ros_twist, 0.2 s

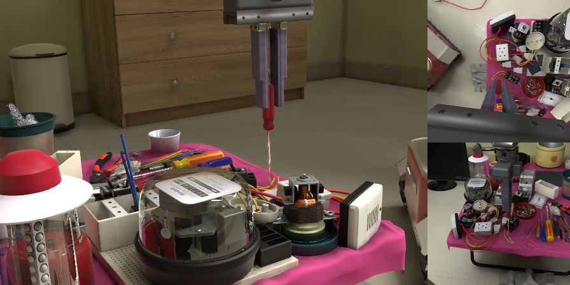R 569 369 149, -1 0 -100, 80 61 -1, 15. Camera 461 1158 307, 24 -93 -27, -97 -24 -3

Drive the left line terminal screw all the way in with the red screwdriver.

twist: {linear: {x: 0.005, y: -0.002, z: 0.000}, angular: {x: 0.00, y: 0.00, z: 0.00}}
gripper: {position: 0.006}
